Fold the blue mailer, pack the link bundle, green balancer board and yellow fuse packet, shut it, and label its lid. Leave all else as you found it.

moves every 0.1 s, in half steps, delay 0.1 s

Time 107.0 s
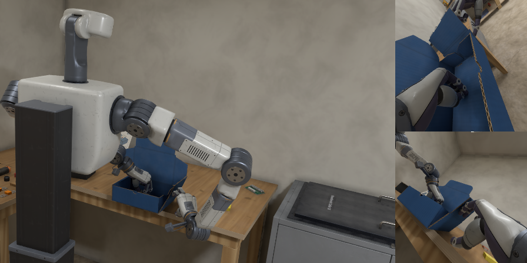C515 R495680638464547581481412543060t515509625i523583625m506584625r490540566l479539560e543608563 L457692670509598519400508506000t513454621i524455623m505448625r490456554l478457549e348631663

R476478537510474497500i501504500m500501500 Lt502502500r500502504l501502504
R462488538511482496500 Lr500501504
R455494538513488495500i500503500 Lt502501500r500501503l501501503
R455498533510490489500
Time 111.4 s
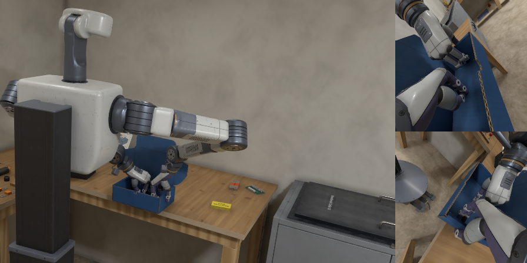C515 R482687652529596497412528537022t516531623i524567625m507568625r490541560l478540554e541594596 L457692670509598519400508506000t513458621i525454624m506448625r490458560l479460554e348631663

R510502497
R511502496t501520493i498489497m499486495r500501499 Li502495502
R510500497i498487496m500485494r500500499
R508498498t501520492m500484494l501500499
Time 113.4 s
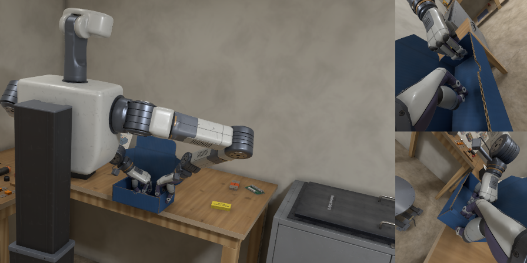C515 R483687651503599510407499538005t515537623i524556624m506556624r490544555l478542551e544596584 L457692670509598519400508506000t512458622i524455624m506448625r490458560l479460554e348631663

R497534499t503519493i498494498
hold
Rt502515494i499497499m500497498
R499530498t501512496i500499500m500499499
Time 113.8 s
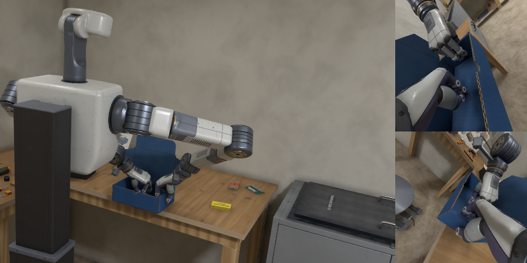C515 R483687651504599510407499538005t515535624i522555623m506555623r490544554l478542551e544596585 L457692670509598519400508506000t512458622i524455624m506448625r490458560l479460554e349631663

Rt501506499m500499500r500500501
Rt500500501i500501500m500501500r500500501
Rt500498500i500503500m500503501
R501526497t500499499i500504500m500504500r500500501
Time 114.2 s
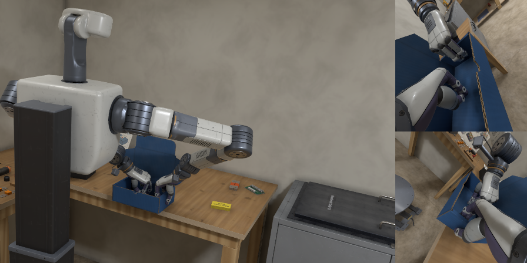C515 R482688652503599511407499538010t515531625i523556623m506556623r490543553l478542551e544596585 L457692670509598519400508506000t512458622i524455624m506448625r490458560l479460554e348631663

Ri500502500
Ri500501500
hold
Ri500501500m500501500
Rt500500499i501505501m500506501r500499506l501498503
Rt500499500i501506502m500507502r500498512l500499503
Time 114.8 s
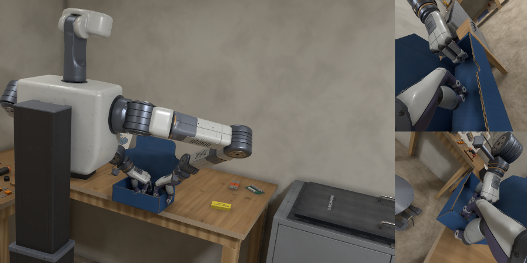C515 R482688652504599511407499537015t515529624i523558623m506559623r490543552l478542551e544596585 L457692670509598519400508506000t512458622i524454624m506448625r490458560l479460554e348631663

Ri501506501r499498513l501498505
Rr499499513l500499503
Ri500502500r499500513
Rr500501517l500500502
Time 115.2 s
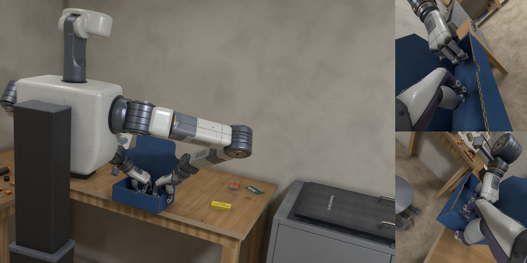C515 R482688652503599511407499538023t515527624i524565625m506565625r490541557l478540556e544596585 L457692670509598519400508506000t512458622i524454624m506448625r490458560l479460554e348631663

Rr500501517
Rr500502517l501500502
Rr499503517
R503530498t500497500i500503500m500504500l501500501 Li503496502
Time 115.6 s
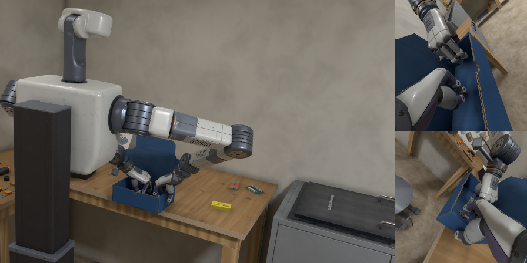C515 R482687651503599512407498538023t515528624i524566625m506566625r490540562l478540558e544596584 L457692670509598520400508506000t512458622i524454624m506448625r490458560l479460554e349631663

R502508496r500504516 L498508504t500504501i503491503m500497500r500501501l500500501
R501484497r500504516l501499501 L497502502501500502500t500516501i504482503m500488500r500500502l500500502
R497468499491500501500 L501498502510508501500t500524501i503475502m500484500r500500502
R498460501r499503509 L508494502522518499500t501520501i501478501m500483501r500500502l500500502
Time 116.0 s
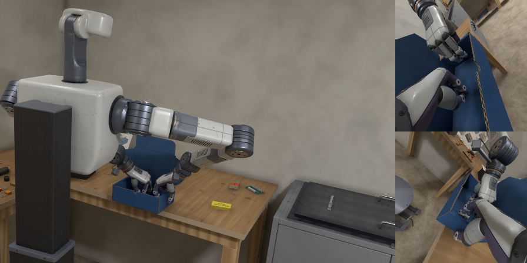C515 R482684651503599510408499538029t515525624i524569625m506569625r490542576l479539559e545594583 L456692670509598520400507506008t512467623i525448626m506441625r490459562l478460556e348631663

R500456500r500498495 L513496502531528498500i499476498m500488500r500500502
R501462497r500497490 L516494500537534497500t501503501i498485498r500500502l500500502e507484512
R501464497 L515494503539536496500i499495499r500500502e507484512
R503466501t500494500i500506500m500505500r500499495 L516496507541534495500t501499500i499502500e506486510
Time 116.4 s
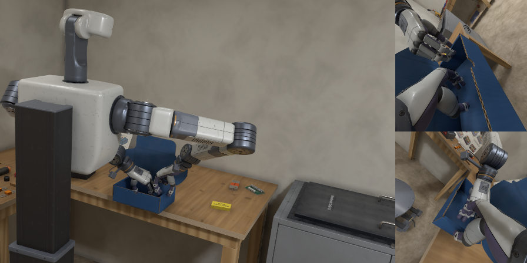C515 R482676651503600509408499538029t515525624i524569625m506569625r490541572l479539560e546591580 L459690671516591539404505527043t513482624i525422625m506426625r490459564l478460558e349628665

R510470501500510500500t500486500i500513500m500513500 L515500514535530496500r500501501l501500501e510486508
R523476500500520500500r500500498 L518502522526522497500r500501501e513484511
R542484496501534502500t500492500r500500498 L518504531512512497500t501499501l501501501e519484512
R556488497501544502500r500500498 L518506538
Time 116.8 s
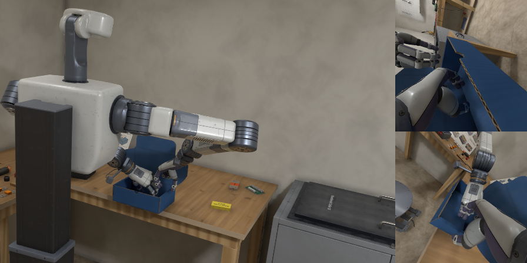C515 R485670651504600508411499546054t515513624i524581625m506581625r490540569l479539560e547588575 L463690675527580553411500545041t514481624i524425625m506426625r490460566l479460559e352625667

R562492496501552502500r500500498 L518504538500502500500
R563492498501552502500 L515502538
R561494497502552503500 L514502536
R562492499502554503500 L515500538
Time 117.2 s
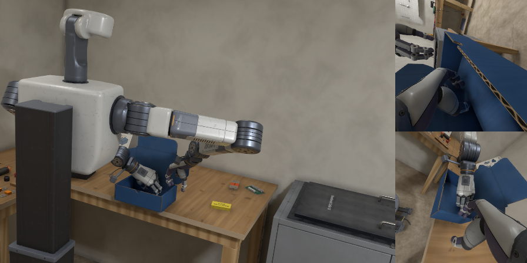C515 R497668650505600508432498574056t515511624i524582625m506582625r490540567l479539560e548586564 L466690683528580553411500546040t515480625i524425625m506426625r490460566l479461560e356621670

R563492498503554501500 L516500535
R565492497503554501500 L516500535
R563492498501552502500 L515502533
R563492498501552502500 L514502536
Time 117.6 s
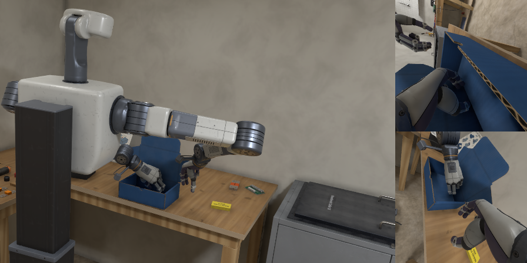C515 R508667650506600507459496591056t515511624i524582625m506582625r490540567l479539560e547585557 L469690689528580553411500546040t515480625i524425625m506426625r490460566l479461560e360617672

R563490498501554502500 L514500536
R562492499501554502500 L515498533500502500500
R550498515502558503500 L504478507493502504500
R538504533502562503500 L491454477484502509500
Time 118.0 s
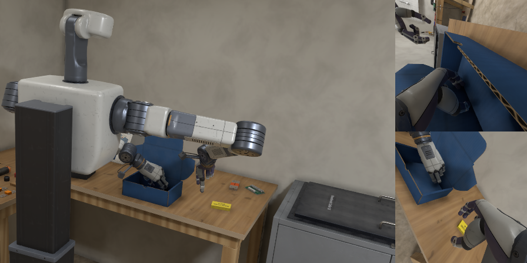C515 R523665649507600505499495600056t515511624i524582625m506582625r490540567l479539560e547584552 L472690696528580553412500547040t515480625i524425625m506426625r490460566l479461560e368608675

R528506544502564503500e506514561 L480438458478500513500e488424523
R527506547501566502500 L478430455474500515500e481434518
R529506546501566502500 L477426460475500512500e479444515
R528508544500566504500 L473424465474498511500t500505500i500496500m500495500e470446513
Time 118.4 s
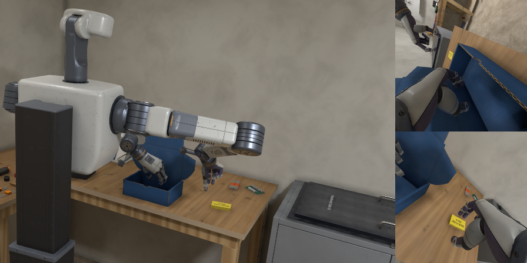C515 R529666657507600503542494590056t515511624i524582625m506582625r490540567l479539560e548587565 L468678688521589540412500547040t515480625i524425625m506426625r490460566l479461560e365594679

R528508544500566504500 L453440479475488505500t500515500i500485500m500485500e446458511
R528506544500566504500 L430458495475478501500i500486500e421472507
R526506545501564502500 L407478511476470495500e399484501
R526506545501564502500 L394488520476464491500e385490493
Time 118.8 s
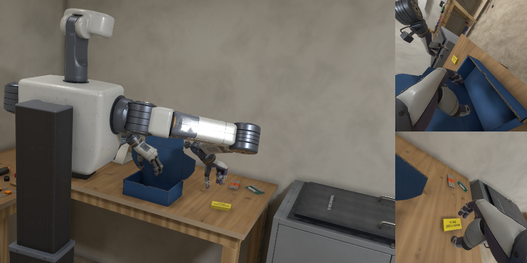C515 R534667665505600501574496567056t515511624i524582625m506582625r490540567l479539560e547590577 L460667684516595528408503540064t515492625i524413626m506414625r490460566l479461560e356588680

R528506544499566503500 L386496523476462491500e380498485
R530506543500566504500 L388496522476462491500e379500476
R531506545502564503500 L387496520476460491500e383504467
R530508543501564502500 L387496520476460491500e385502458
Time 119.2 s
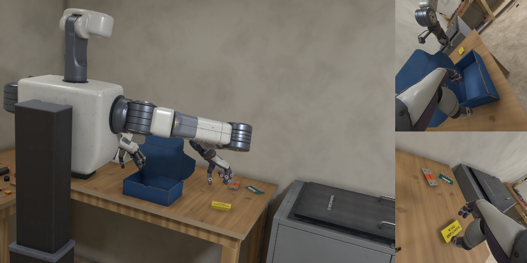C515 R540668674502600500598498522056t515511624i524582625m506582625r490540567l479539560e541595596 L435665688517597515402515511070t515495625i524411625m506411625r490460566l479461560e327588676

R528506544499564503500 L388496522479462492500e393500452
R527506542500562504500 L392496521479464492500e403494450
R519504528501542502500 L425496514485474495500e437496463
R509504511500518500500
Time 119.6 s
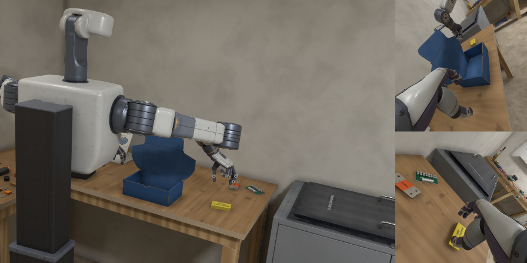C515 R546669683499600500598501479056t515511624i524582625m506582625r490540567l479539560e533598610 L413664692520598505404521483070t515495625i524411625m506411625r490460566l479461560e308587667

L497500499
hold
hold
R501500497 L500500500
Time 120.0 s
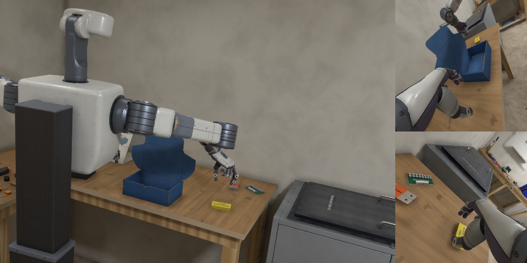C515 R547670683500600500597500475056t515511624i524582625m506582625r490540567l479539560e533598610 L412664692520598505404521480070t515495625i524411625m506411625r490460566l479461560e308587666

R501498495 L502500499 B501500502
R506500490500502500500 L507500496500502500500 B501500503
R510500485 L511500496 B502500505
R513502479500504500500 L513500495500504500500 B503500507
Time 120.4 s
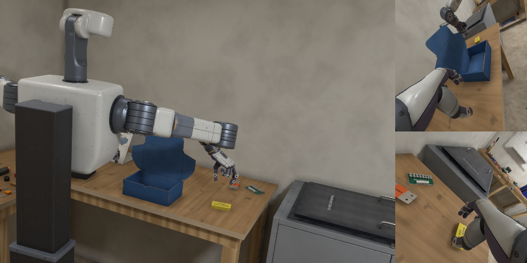C515 R546670683500600500597500475056t515511624i524582625m506582625r490540567l479539560e533598610 L412664692520598504404521480070t515495625i524411625m506411625r490460566l479461560e308587666

R513500474500504500500 L515500494500504500500 B504499509
R515500470500504500500 L516502491500504500500 B504499511
R518500464500506500500 L521500488500504500500 B504500513
R520500458500506500500 L522500487500506500500 B505500514
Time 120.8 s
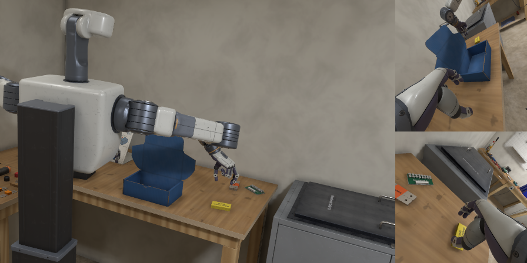C515 R547670684500600500597500476056t515511624i524582625m506582625r490540567l479539560e536598611 L412664692520598505404521480070t515495625i524411625m506411625r490460566l479461560e307588666

R520500456500506500500 L522500487500508500500 B506499516
R524500454500508500500 L524500486500508500500 B507498517
R526502450500508500500 L529500486500508500500 B507498518
R528502444500508500500 L532500484500508500500 B507499519
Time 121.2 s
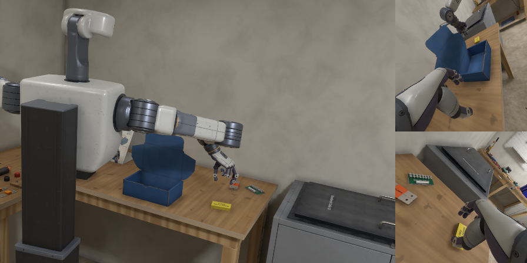C515 R546670684500600500597500475056t515511624i524582625m506582625r490540567l479539560e539597612 L412664692520598505404521480070t515495625i524411625m506411625r490460566l479461560e307588666

R527500440500508500500 L531500482500508500500 B508499521
R525498436500510500500 L530500480500510500500 B508498522
R527498435498510501500 L533500481500510500500 B508497523
R531502433498510501500 L536500482500510500500 B509498523
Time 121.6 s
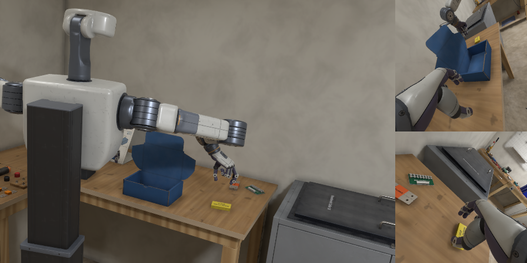C515 R546670684500600501597500476056t515511624i524582625m506582625r490540567l479539560e543595614 L412664692520598505404521480070t515495625i524411625m506411625r490460566l479461560e307589666

R534500431500510500500 L536500479500510500500e526498517 B510498524
R531500431500510500500 L533500481499510498500 B509497524
R530500432500510500500 L533500481499510498500 B509497524
R529500430500510500500 L534500478500510500500 B509497525
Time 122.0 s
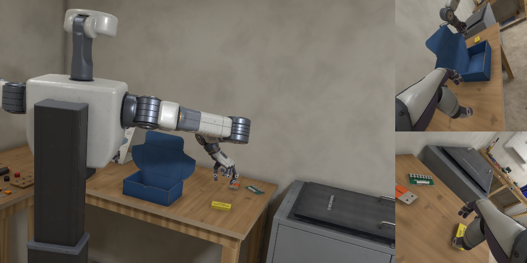C515 R546670684500600500597500476056t515511624i524582625m506582625r490540567l479539560e546592616 L412664693520598505404521480070t515495625i524411625m506411625r490460566l479461560e306589666

R529500430500512500500 L534500478500510500500 B509496525
R530500432498512501500 L535500480500510500500 B509496524
R530500432498510501500 L533500481500510500500 B509497524
R528500433500510500500 L531500482500510500500 B508497524
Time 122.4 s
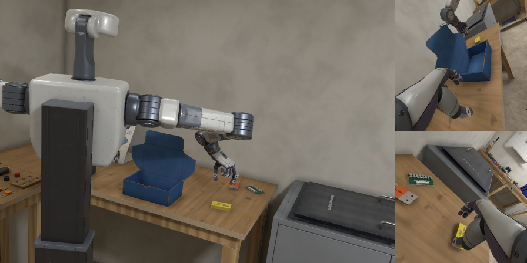C515 R546670684500600500597500476056t515511624i524582625m506582625r490540567l479539560e548590618 L412664692520598505404521480070t515495625i524411625m506411625r490460566l479461560e306590665

R525500436500510500500 L529500483500510500500 B508496523
R525500436500510500500 L528500481500510500500 B508496522
R526500438500508500500 L529500483500510500500 B508496522
R525502444500508500500 L529502486500510500500 B507496521
